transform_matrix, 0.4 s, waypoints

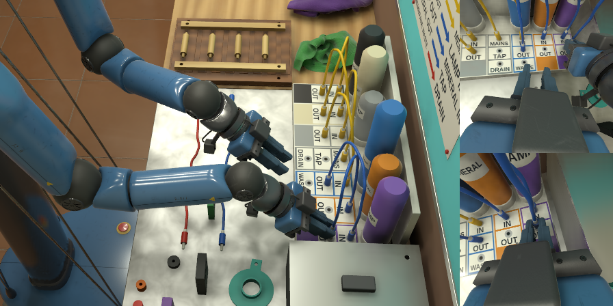R 673 -203 70, 76 -5 -65, -6 -100 0, 11. L 577 -82 129, 74 -18 -64, -24 -97 0, 24. Base. Camera 528 -812 1111, -5 61 -79, 100 6 -2
right matrix: 0.646 -0.058 0.761 0.673 -0.035 -0.998 -0.046 -0.203 0.763 0.003 -0.647 0.070; gripper: 0.011
left matrix: 0.625 -0.237 0.744 0.577 -0.156 -0.971 -0.179 -0.082 0.765 -0.004 -0.644 0.129; gripper: 0.024
base: 0.000 0.000 0.000

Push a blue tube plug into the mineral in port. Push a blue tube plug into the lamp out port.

right matrix: 0.658 -0.058 0.751 0.672 -0.036 -0.998 -0.045 -0.203 0.752 0.002 -0.659 0.059; gripper: 0.000
left matrix: 0.625 -0.237 0.744 0.578 -0.156 -0.971 -0.179 -0.082 0.765 -0.004 -0.644 0.129
